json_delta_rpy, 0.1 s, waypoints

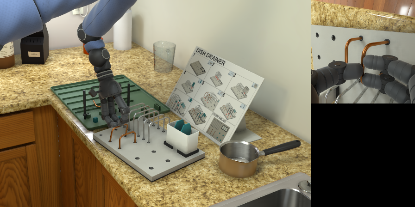R 580 -288 85, -13 -50 -85, 20 83 -52, 0, tips 0 -12 159, 15 9 160, -15 9 160. Base. Camera -488 -1189 839, 74 52 -43, 59 -81 4

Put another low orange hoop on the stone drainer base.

{"arm": {"position": {"x": 4.0, "y": 15.4, "z": 2.2}, "rotation": {"roll": 0.3, "pitch": 0.6, "yaw": 0.5}, "thumb": {"thumb_x": 0.0, "thumb_y": 2.0, "thumb_z": -0.5}, "index": {"index_x": 0.0, "index_y": -2.5, "index_z": -1.7}, "middle": {"middle_x": 0.0, "middle_y": -1.1, "middle_z": -1.4}}, "base": {"forward": 0.1, "left": 0.1, "turn_left": 0.0}}
